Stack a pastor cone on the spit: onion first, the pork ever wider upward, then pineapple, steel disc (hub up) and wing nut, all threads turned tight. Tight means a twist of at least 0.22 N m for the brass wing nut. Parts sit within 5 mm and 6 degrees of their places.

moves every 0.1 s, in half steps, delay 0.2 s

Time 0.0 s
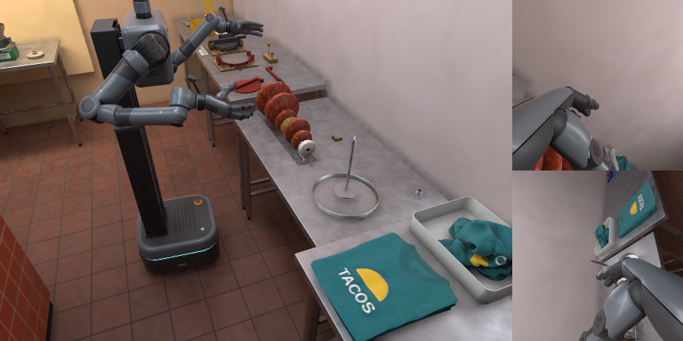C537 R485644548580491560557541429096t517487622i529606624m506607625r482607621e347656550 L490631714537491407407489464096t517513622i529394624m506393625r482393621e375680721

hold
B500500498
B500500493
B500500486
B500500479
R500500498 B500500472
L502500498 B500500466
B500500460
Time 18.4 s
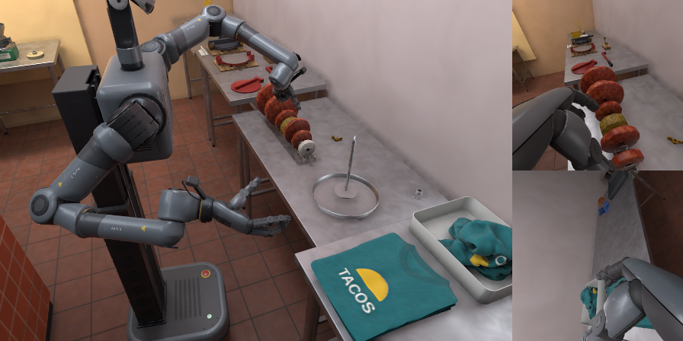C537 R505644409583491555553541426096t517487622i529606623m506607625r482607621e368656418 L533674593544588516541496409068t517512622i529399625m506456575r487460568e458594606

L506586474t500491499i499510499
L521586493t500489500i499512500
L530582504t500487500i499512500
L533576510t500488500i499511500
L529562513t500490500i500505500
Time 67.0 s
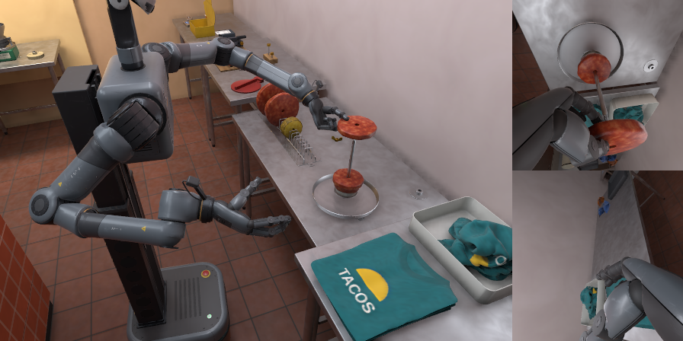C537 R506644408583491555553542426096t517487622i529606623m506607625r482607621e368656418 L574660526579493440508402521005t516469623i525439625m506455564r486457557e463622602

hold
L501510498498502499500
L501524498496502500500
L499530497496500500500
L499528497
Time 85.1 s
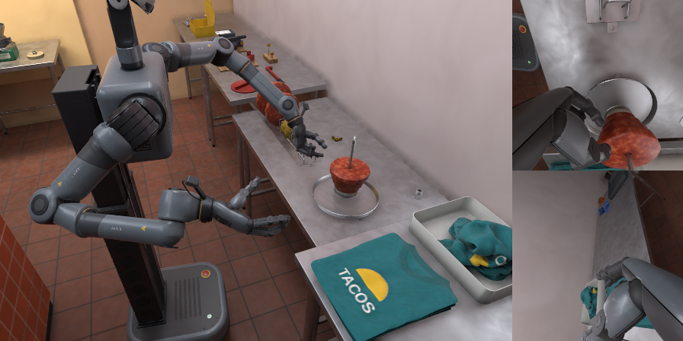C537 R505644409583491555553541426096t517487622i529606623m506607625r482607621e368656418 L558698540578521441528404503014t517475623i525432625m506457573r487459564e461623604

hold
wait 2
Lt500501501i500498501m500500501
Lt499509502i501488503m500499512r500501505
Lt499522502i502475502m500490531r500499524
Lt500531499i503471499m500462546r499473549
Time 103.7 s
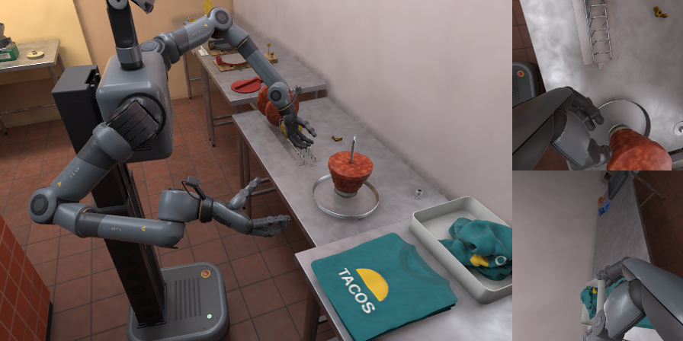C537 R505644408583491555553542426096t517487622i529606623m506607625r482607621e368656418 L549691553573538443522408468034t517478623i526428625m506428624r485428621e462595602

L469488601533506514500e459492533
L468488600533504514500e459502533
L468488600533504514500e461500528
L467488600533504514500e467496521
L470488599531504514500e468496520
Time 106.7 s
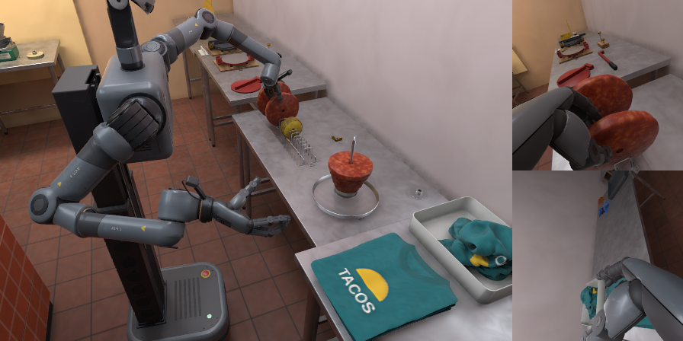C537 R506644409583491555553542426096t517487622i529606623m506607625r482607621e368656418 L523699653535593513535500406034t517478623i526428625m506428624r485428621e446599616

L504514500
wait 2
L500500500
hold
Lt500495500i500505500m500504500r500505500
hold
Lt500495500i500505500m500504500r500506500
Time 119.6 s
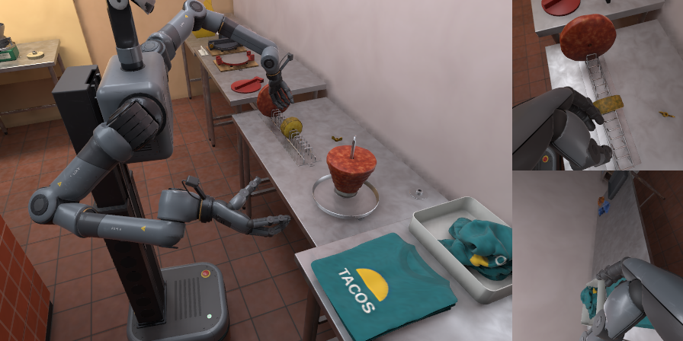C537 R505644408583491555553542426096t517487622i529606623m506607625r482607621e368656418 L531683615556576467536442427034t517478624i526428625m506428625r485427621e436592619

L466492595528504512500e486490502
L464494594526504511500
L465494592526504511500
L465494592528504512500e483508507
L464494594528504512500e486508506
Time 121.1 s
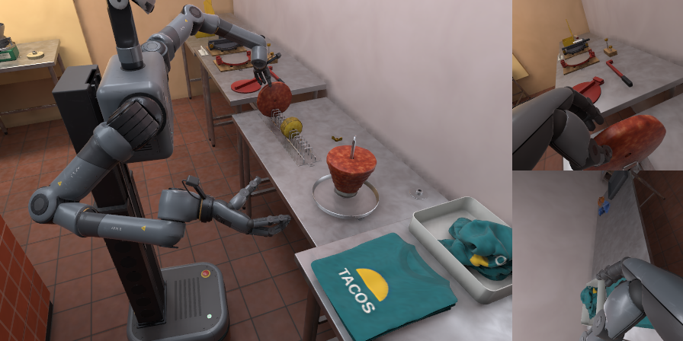C537 R506644409583491555553542426096t517487622i529606623m506607625r482607621e368656418 L511688677533594512534500406034t517478624i526428625m506428625r485427621e433597621

hold
hold
L507518504
L512536504
L515544505
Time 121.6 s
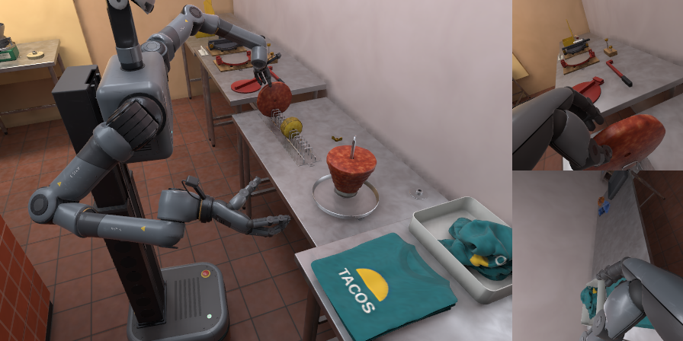C537 R505644408583491555553542426096t517487622i529606623m506607625r482607621e368656418 L511688677533593512534500406034t517478624i526428625m506428625r485427621e433597621

L515542505
L513536505
L510528503
L507522504
L505520503
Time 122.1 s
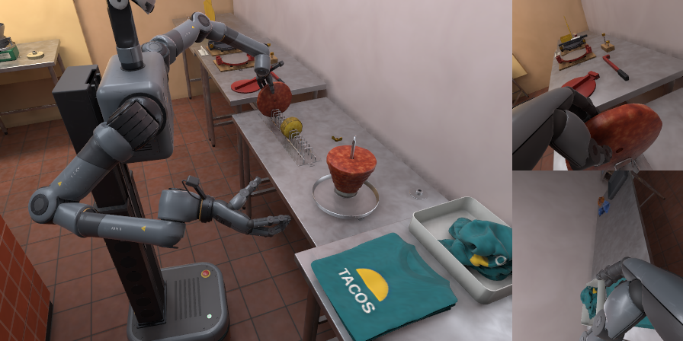C537 R506644409583491555553542426096t517487622i529606623m506607625r482607621e368656418 L515698678533594512534500406034t517478624i526428625m506428625r485427621e440604620

L504512500
hold
hold
hold
hold
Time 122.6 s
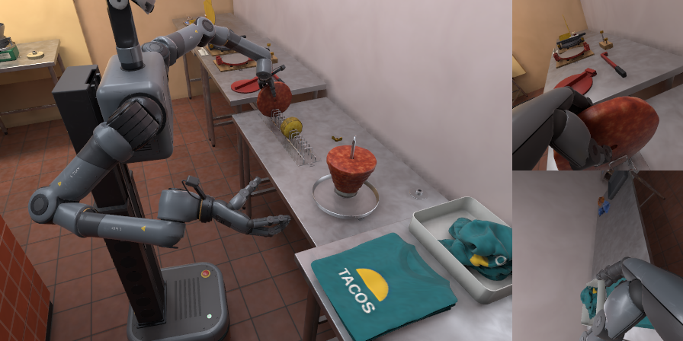C537 R505644408583491555553542426096t517487622i529606623m506607625r482607621e368656418 L516702679533593512534500406034t517478624i526428625m506428625r485427621e443608619

L499500502
L499500502
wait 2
Lt500494500i500505500m500505500r501506500
hold
Li500505500m500506500r501506500
Lt500496500i499505500m500506500r501506500
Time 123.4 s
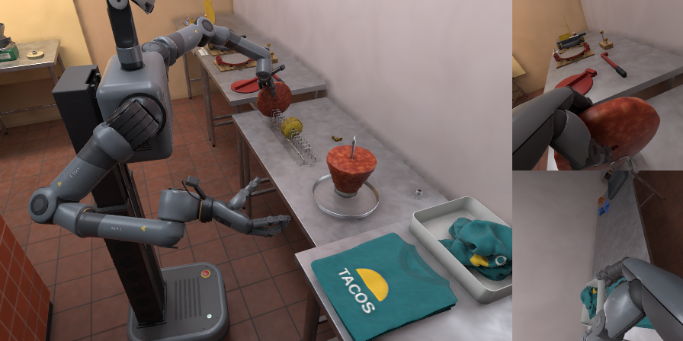C537 R505644408583491555553542426096t517487622i529606623m506607625r482607621e368656418 L516702679533593512534500406032t517478624i526429625m506429625r485428621e443608619

Lt500497500i500505500m500506500r501506500
Lt500497500i499505500m500506500r501506500
Lt500496499i500503499m500502499r500502499
Lt501484495i499508497m500504497r500503499
Lt503473490i499513495m500506496r500505498
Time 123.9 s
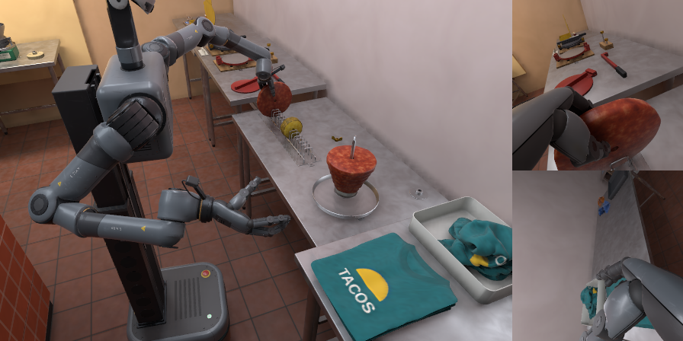C537 R505644409583491555553541426096t517487622i529606623m506607625r482607621e368656418 L516702679533593512534500406019t517472624i525436625m506437625r486438622e443608619

Lt503471489i499515495m500508497r500505498
L498486499i499515495m500509497
L496466498
L496444500i499516494
L495430497r500503499
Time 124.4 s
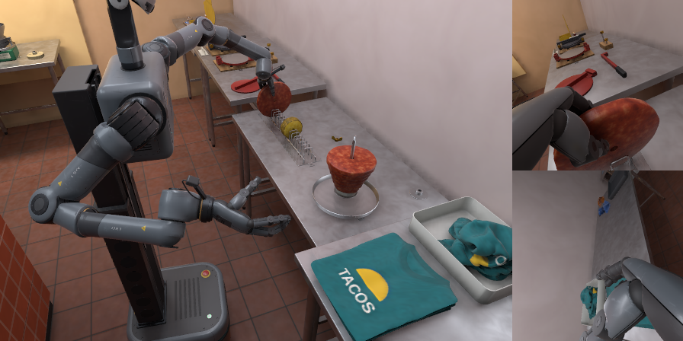C537 R506644409583491555553541426096t517487622i529606623m506607625r482607621e368656418 L516701679533594512534500406015t516469623i525437624m506437624r486438621e442607619

L490416493
L488404492
R499500497 L492400485496498498500
L498404468489498495500
L512422445483500489500
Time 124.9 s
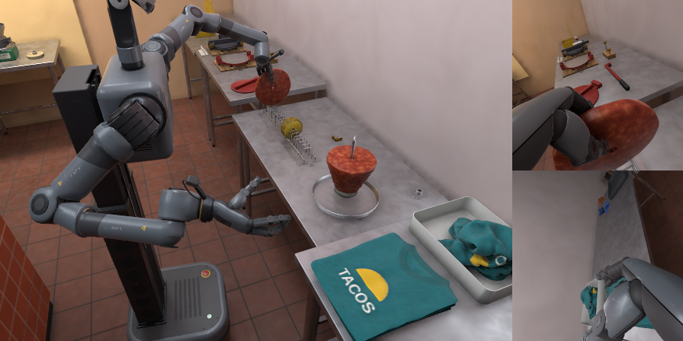C537 R506644409583491555553541426096t517487622i529606623m506607625r482607621e368656418 L514681678533594512535500406015t516469623i525437624m506438624r486438621e434597621

L525446423478500487500
L536468406472498484500e492486498
L538480403470498485500e499488497
L538482403470498485500
L534482405471498483500
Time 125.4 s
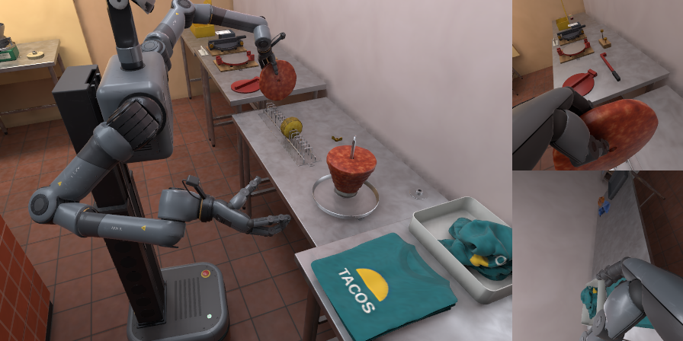C537 R506644409583491555553541426096t517487622i529606623m506607625r482607621e368656418 L520667659543590495535478409015t516469623i525437624m506438624r486438621e425590622

R496500498 L534484405469500482500
L534484405469500482500t504472489
R498500499 L534482405471498483500
L534484405470498485500
L534486405470498485500
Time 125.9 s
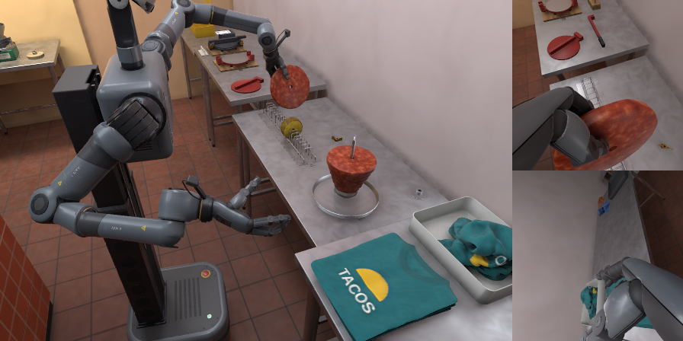C537 R506644409583491555553541426096t517487622i529606623m506607625r482607621e368655418 L530663633556578472531449420015t516469623i525437624m506438624r486438621e426590621

L535484404469498482500e513498496
L534484405469498482500
L535484404469500482500
R497500496 L534486405471500483500
L535484404471498483500
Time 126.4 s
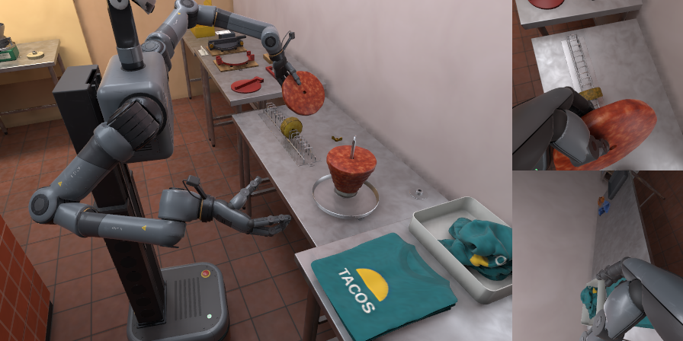C537 R506644409583491555553542426096t517487622i529606623m506607625r482607621e368656418 L541659606566559453523425438015t517469623i525437624m506438624r486438621e429590621

L535486404469498482500
L535486404469498482500
L534486405469498482500e529514492
L535486404469500482500e535514488
L535488404471500483500e538522488
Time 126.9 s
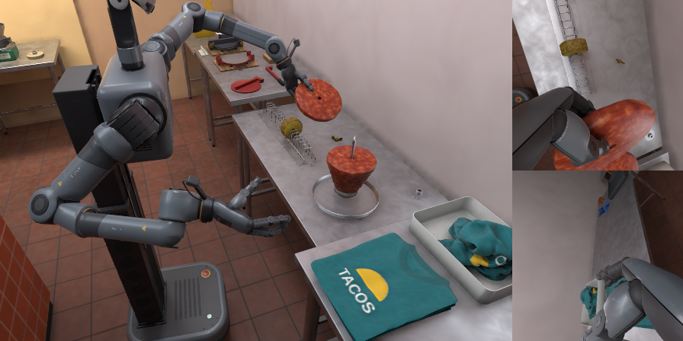C537 R506644409583491555553542426096t517487622i529606623m506607625r482607621e368656418 L551656579574534442512408462015t517470623i525437624m506438624r486438620e436593619

L538490403471498483500e540530487
L538496407472498484500e545534482
L538502412476498486500
L535510417479498487500
L535512421481498488500
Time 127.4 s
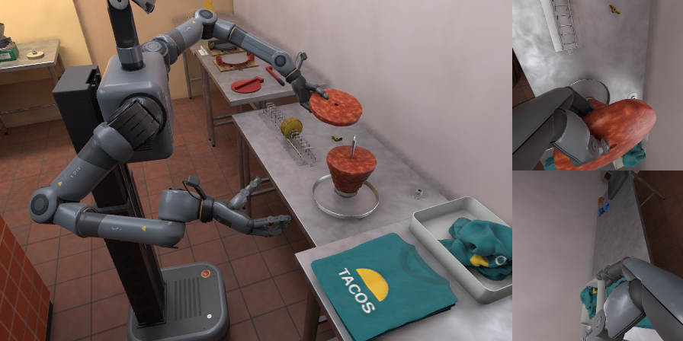C537 R506644408583491555553542426096t517487622i529606623m506607625r482607621e368656418 L562654553578507437499401487015t517470623i525438624m506438624r486438620e447599615

L535516426485500490500
L535520430487500491500
L531520439488500492500t505472488i499515495m500508497r500502500
L522514453490500493500
R497498501 L512506472494498495500
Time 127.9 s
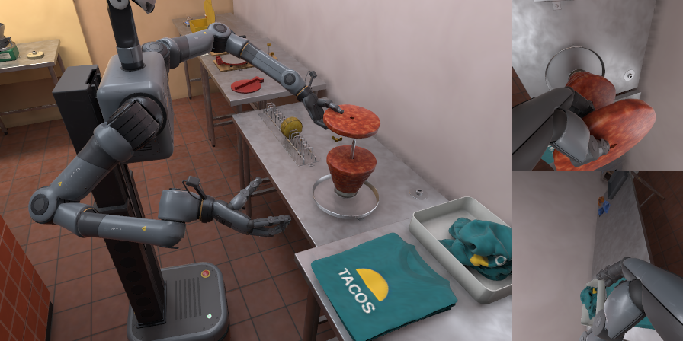C537 R506644408583491555553542426096t517487622i529606623m506607625r482607621e368656418 L572658533578493438492400502015t517470623i525438624m506438624r486438620e460610606

hold
L498494499
L497496501499500497500
hold
hold
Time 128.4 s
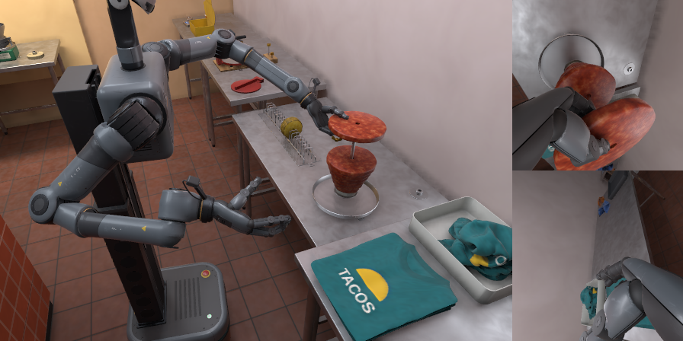C537 R506644409583491555553542426096t517487622i529606623m506607625r482607621e368656418 L575660528578489439490401505015t518469623i525437624m506438624r486438621e464614602

L499494497
L497496496497500496500
L496508496499500493500
L496522494502500492500
L496528494502500492500
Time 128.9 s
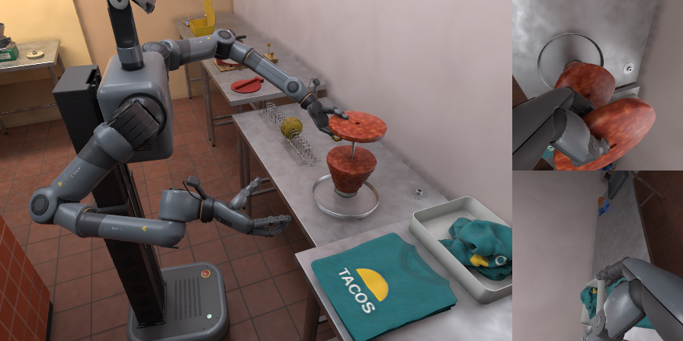C537 R506644408583491555553542426096t517487622i529606623m506607625r482607621e368656418 L575661528578488439489401505015t518469623i525437624m506438624r486438621e464615602

L497530496
L496530498
L496528498
L496530498
L496528498
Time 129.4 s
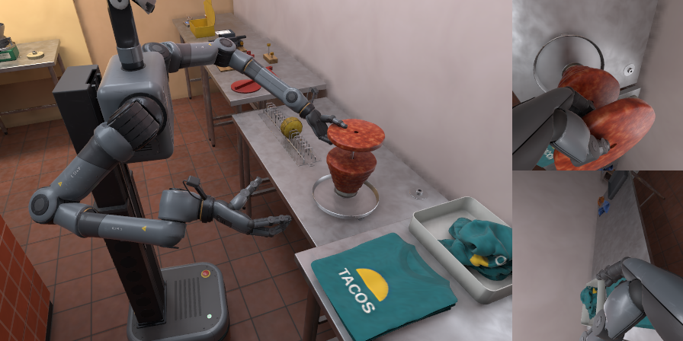C537 R506644408583491555553542426096t517487622i529606623m506607625r482607621e368656418 L575669527578486439485401504015t518469623i525437624m506438624r486438621e464622601

L497528501t503472488m500507497r500503499
L498522499
L496510498
hold
hold
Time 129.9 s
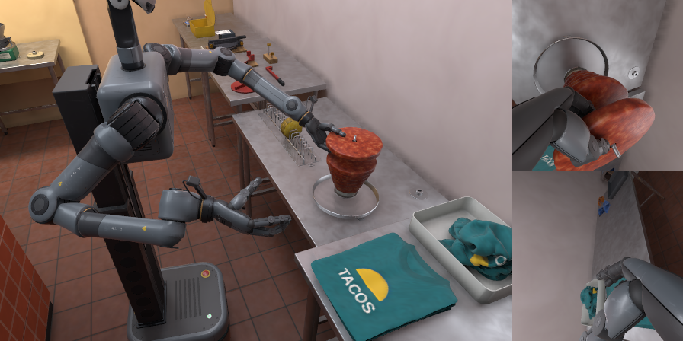C537 R506644409583491555553542426096t517487622i529606623m506607625r482607621e368656418 L575678527578486439485401504015t517469623i525437624m506437624r486438621e463631600

L498496499
hold
L496498498500500500500t502479492i499512496m500506498r500502499
L496496496504502504500t501493498i500504499m500502500r500501500
L494494499508502511500t500501500i500499500m500499500r500499500
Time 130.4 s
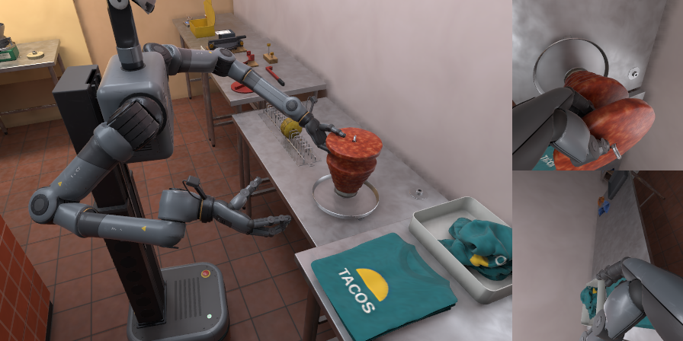C537 R506644409583491555553542426096t517487622i529606623m506607625r482607621e368656418 L575678527578486439486401503015t517469623i525437624m506437624r486438621e463632600

L492494503509500513500t500501500i500499500m500499500r500499500
L491498504512500513500t500501500i500499500m500498500r500498500
L487504507512500513500t500502499i500500499m500499499r500498500
L485508512511500514500t500506500i500498499m500497499r499494500
L484508514512500517500t500505500m500496499
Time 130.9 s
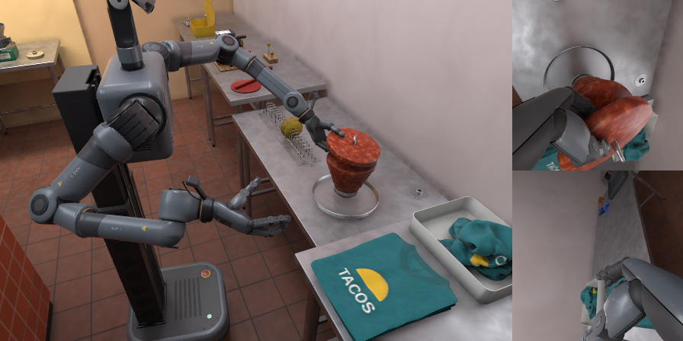C537 R506644408583491555553542426096t517487622i529606623m506607625r482607621e368656418 L573678527578500438496400495022t517471623i525432625m506434625r486436621e467619598

L484508514512500515500t500503501i500498500m500496500
L485508512512500515500m500497500r500499500e506454487
L485508512511500514500m500499501
L486506511507500508500i500502500
L485506512i500503500m500502501
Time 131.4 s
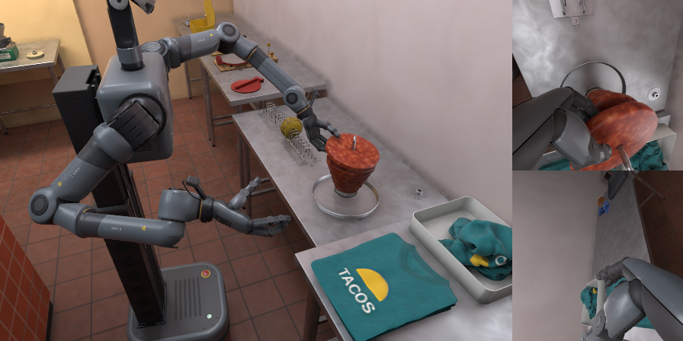C537 R506644409583491555553542426096t517487622i529606623m506607625r482607621e368656418 L569681531577518439510402484032t517476624i526427625m506428624r485430621e469607596

L482508513i500504500m500503500
L482508513i500505499
L485508512m500503499r500502499
L484510510i500505499
L484510510
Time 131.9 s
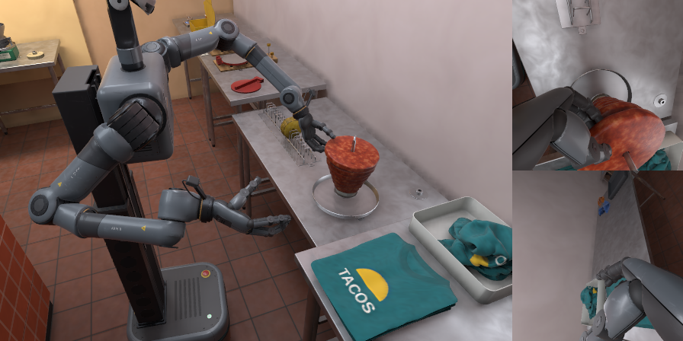C537 R506644409583491555553542426096t517487622i529606623m506607625r482607621e368656418 L565684534577521439512402482031t517476624i526428625m506429625r485430621e468604597

L485508512m500502499
L484506510i500504499r500499501
L485508508i500501500
L493506505i500499500
hold
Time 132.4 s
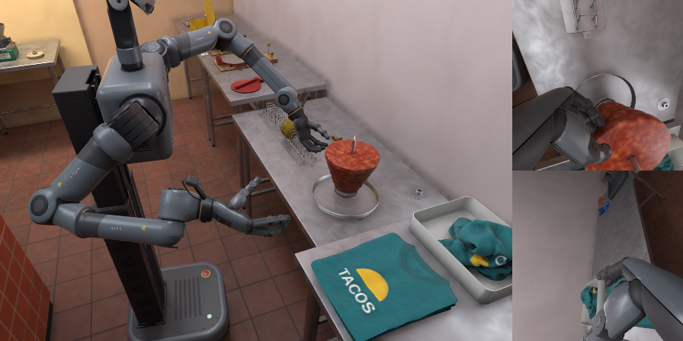C537 R505644409583491555553541426096t517487622i529606623m506607625r482607621e368656418 L561686537577520439512402482028t517476624i525433624m506431624r485431621e466605600

hold
hold
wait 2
L479492514505500503500t500505500i501494501m500494501r500495500
L457482532511500505500t500511500i501488501m500489501r499489500
L444474550517502506500i501489500m500489500
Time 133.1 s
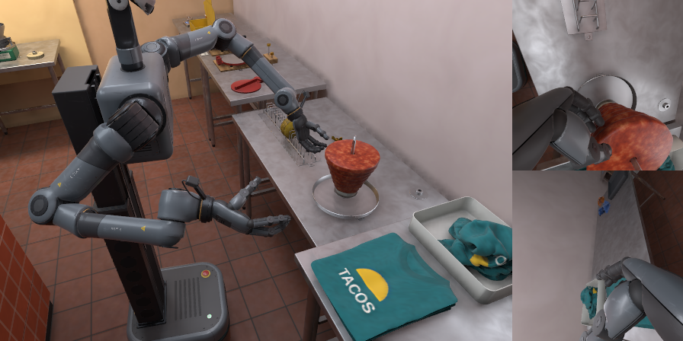C537 R506644408583491555553542426096t517487622i529606623m506607625r482607621e368656418 L560687537577521439512402482028t517476624i526431624m506431624r485430621e465605600

L436478564522502509500t500508500
L450490573529502513500
L467504580533504514500i500499500e478468509
L478510579535504515500e480494517
L481512582535502515500e482502518
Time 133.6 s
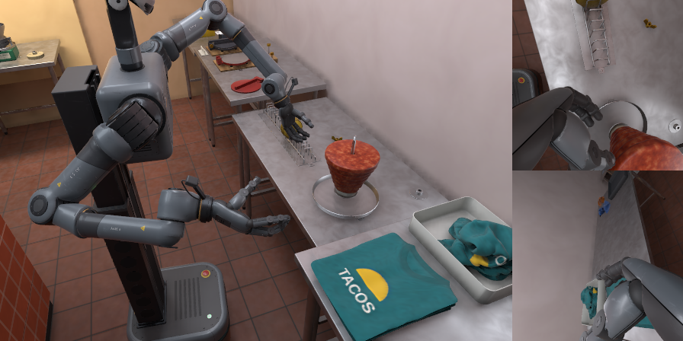C537 R505644409583491555554541426096t517487622i529606624m506607625r482607621e368656418 L545683553573539444519410462051t517487624i527420624m506419624r484420621e458587602

L481512582535502515500e486504515
L480514580535502515500e488508514
L479512577536504514500e489510512
L481512578536504514500e493512510
L481514578535502515500e498506504
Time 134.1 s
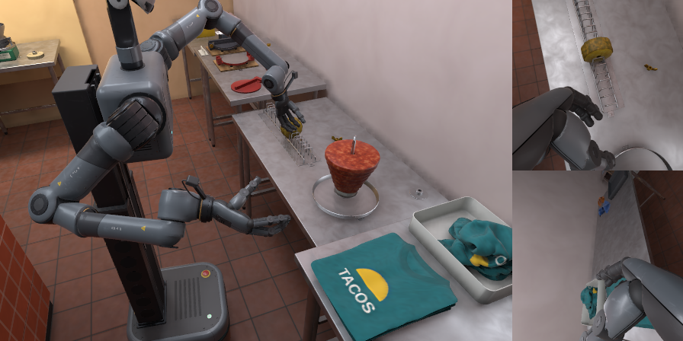C537 R505644409583491555553541426096t517487622i529606623m506607625r482607621e368655418 L540688576564565459529430435052t517488624i527419625m506419624r484420621e453587607

L481514578535502515500e504500497
L480514575534502513500e502508501
L480514575534502513500e504512502
L480514575535502515500e507512499
L480514575535504515500e506516501
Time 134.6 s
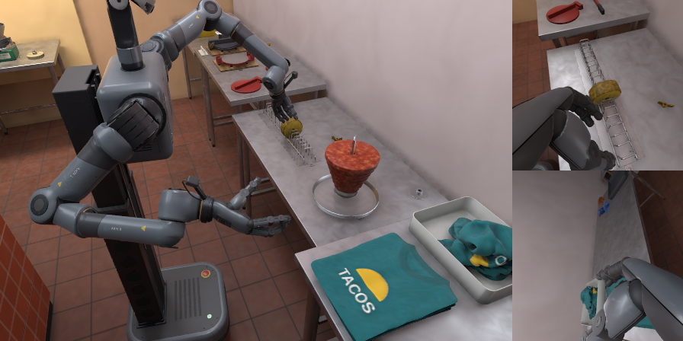C537 R506644408583491555553542426096t517487622i529606623m506607625r482607621e368656418 L534692598554582481534458416052t517488624i527419625m506419624r484419621e452589609

L480516575534502513500
L482518576534502513500e510518498
L490528564529502513500e514532498
L499540551522502509500
L509542531513500505500
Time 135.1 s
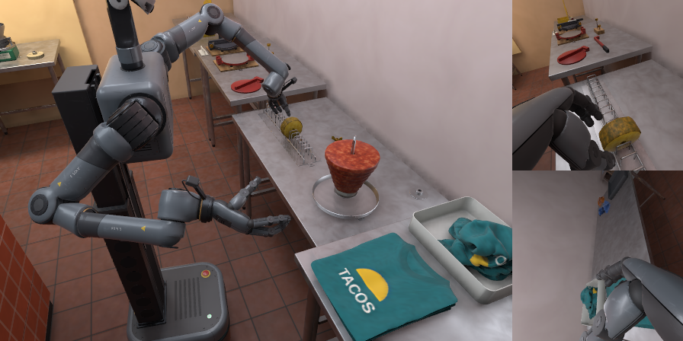C537 R506644408583491555553542426096t517487622i529606623m506607625r482607621e368656418 L528697619542590507535491407052t517488624i527419625m506419624r484419621e454593609

L513536513
L508522502
hold
hold
hold
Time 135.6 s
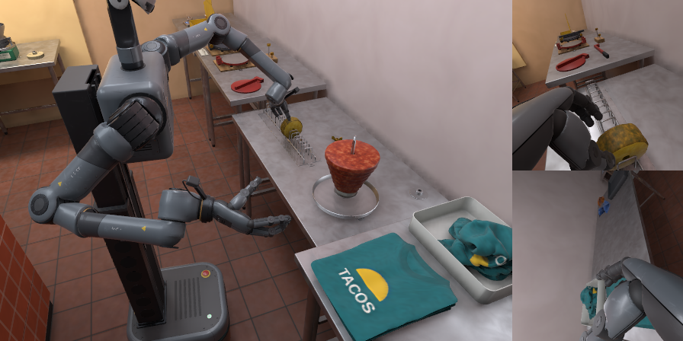C537 R506644408583491555553542426096t517487622i529606623m506607625r482607621e368655418 L530706625539591515535500406052t517488624i527419625m506419624r484419621e459602607

L509516504
L516532508
L519540507
L519540507
L513534506
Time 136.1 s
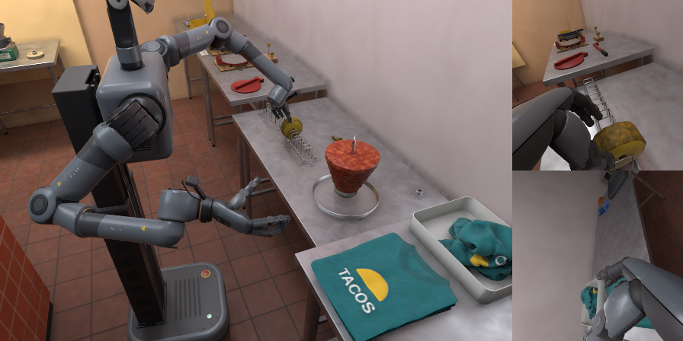C537 R506644408583491555553542426096t517487622i529606623m506607625r482607621e368655418 L532710626539591515535500406052t517488624i527419625m506419624r484419621e461605605

L509526504
L510520503
L508518502
L505512503
hold
